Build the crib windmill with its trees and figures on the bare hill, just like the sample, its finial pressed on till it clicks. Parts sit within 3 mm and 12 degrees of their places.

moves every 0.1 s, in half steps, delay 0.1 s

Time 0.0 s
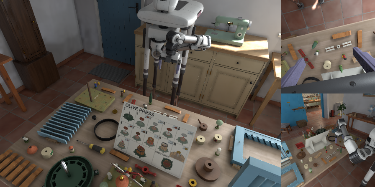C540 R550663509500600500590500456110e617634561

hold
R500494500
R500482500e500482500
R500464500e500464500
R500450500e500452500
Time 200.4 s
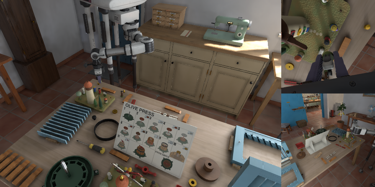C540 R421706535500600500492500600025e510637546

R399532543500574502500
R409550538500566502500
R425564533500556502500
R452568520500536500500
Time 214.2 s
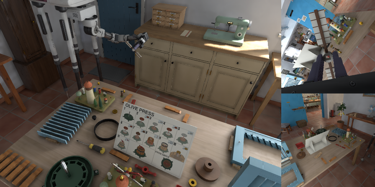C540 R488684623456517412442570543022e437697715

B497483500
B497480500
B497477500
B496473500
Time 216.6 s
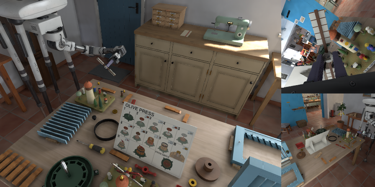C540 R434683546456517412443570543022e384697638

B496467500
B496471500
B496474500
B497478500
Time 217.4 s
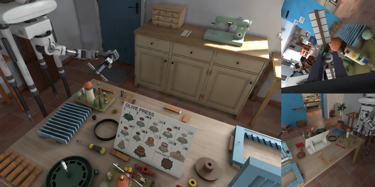C540 R424683530456517412443570543022e373697623

hold
hold
hold
hold
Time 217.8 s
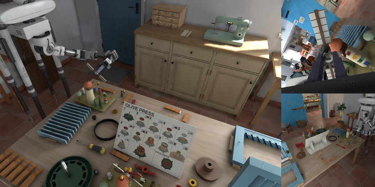C540 R423683530456517412443570543022e372697622

hold
hold
R500480500
R500464498
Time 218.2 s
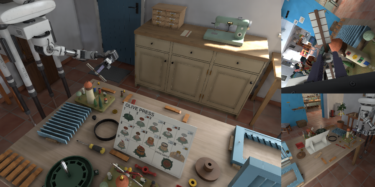C540 R423682530456517412442570543022e373696622

R500476498
R500510496
R502550498
R502576498
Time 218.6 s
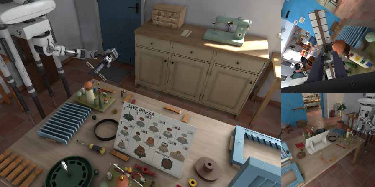C540 R424685529456517412442570543022e373697622

R502576500
R500558500e488516495
R500532500
hold
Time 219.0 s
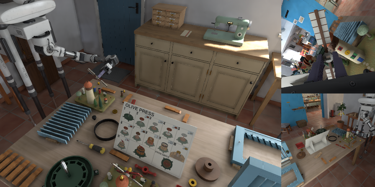C540 R424695529456517412442570543022e370702620

hold
hold
hold
R487508493
R475514484502502500500
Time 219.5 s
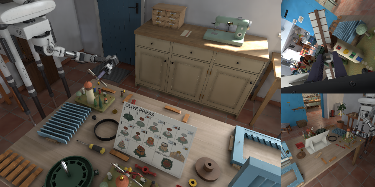C540 R423696529456517412443570543022e369702620

R474514480
R482510481
R488506483
R491504485
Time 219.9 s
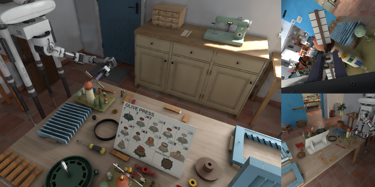C540 R418698524455518413443569544022e368704619

hold
hold
R500500500
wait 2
R495502488
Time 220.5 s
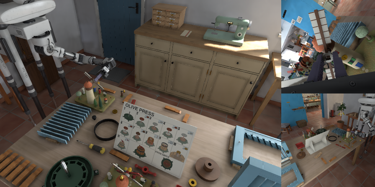C540 R418698524455518413443570544022e367705619

R490504479500502502500
R488506475
R490504479
R492502483
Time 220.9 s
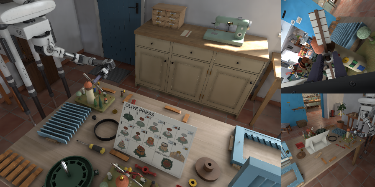C540 R416699519454518413443569544022e368706617

R493502485
R495502490
hold
hold
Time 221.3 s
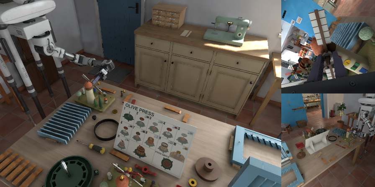C540 R415699517454518413443569544022e368706617

R498500498502500500510
R498500498502500500508
hold
hold
hold
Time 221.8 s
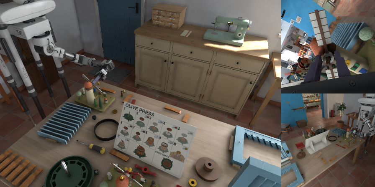C540 R415699517454518413443569545030e368706617

hold
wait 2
R512496521
R524492540500500500497
R535492551504500498500
